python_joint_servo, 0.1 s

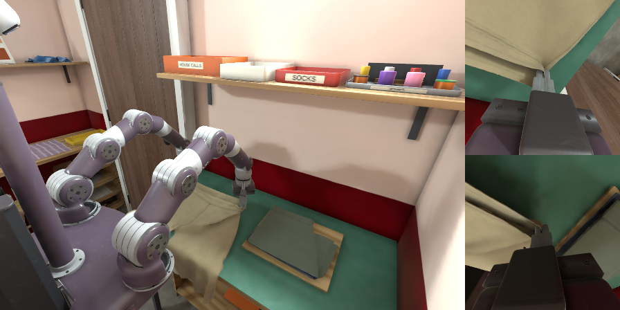R joints -1 51 7 77 -1 43 -40, 562 -182 70, 3 -1 -100, 66 -75 3, 2. L joints -1 53 3 79 0 42 -169, 566 178 67, 4 0 -100, -17 99 -1, 2. Torso joints 682. Base. Camera -145 -588 717, 75 50 -43, 56 -83 1
right.servo_j([-0.019, 0.891, 0.118, 1.343, -0.014, 0.759, -0.698])
right.gripper.move(0.002)
left.servo_j([-0.023, 0.930, 0.055, 1.371, -0.003, 0.741, -2.945])
left.gripper.move(0.002)
torso.move(0.682)
base.move(0.000, 0.000, 0.000)

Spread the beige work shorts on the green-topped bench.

right.servo_j([-0.018, 0.922, 0.107, 1.297, -0.018, 0.734, -0.695])
right.gripper.move(0.000)
left.servo_j([-0.022, 0.965, 0.044, 1.319, -0.006, 0.726, -2.935])
left.gripper.move(0.003)
